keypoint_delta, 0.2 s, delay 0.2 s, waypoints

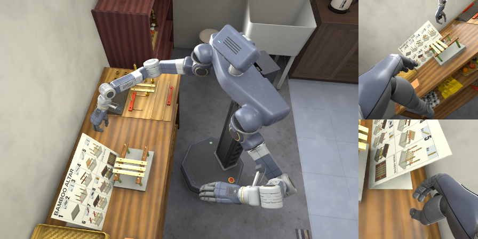R -433 1198 696, 2 100 1, -64 2 -77, 22, tips 14 28 125, 23 65 125, 6 65 125, -10 41 66, -21 39 60. L 148 979 263, -23 97 6, 94 24 -25, 96, tips 15 12 123, 21 -106 124, 4 -106 125, -13 -107 122, -28 -104 102. Base. Camera 1374, 0 85 53, 100 0 0

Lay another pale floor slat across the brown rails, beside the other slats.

R500480510503500503497500497t501498500i500502500m500502500l499500500 L499500501499501497499501497 B500500500
